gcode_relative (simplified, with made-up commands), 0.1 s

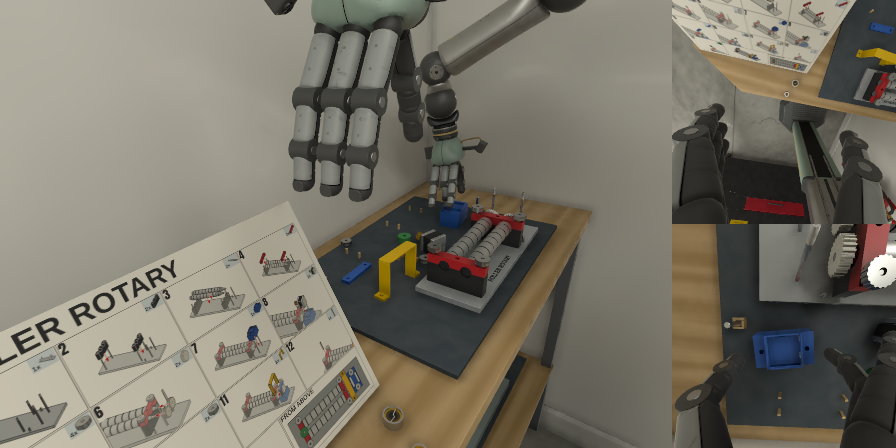R 521 -418 85, -21 1 -98, 1 100 1, 92, tips 0 -56 145, 23 102 129, 0 54 147, -23 102 129. L 402 257 389, 0 -1 -100, 0 -100 1, 126, tips 0 76 145, 23 -74 147, 0 -74 147, -23 -74 147. Base. Camera 258 549 473, 50 -76 -43, -85 -52 -6

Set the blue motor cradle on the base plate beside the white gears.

T1 G91 G1 X0.8 Y0.2 Z-5.2 A0.0 B0.0 C0.0 S93.1
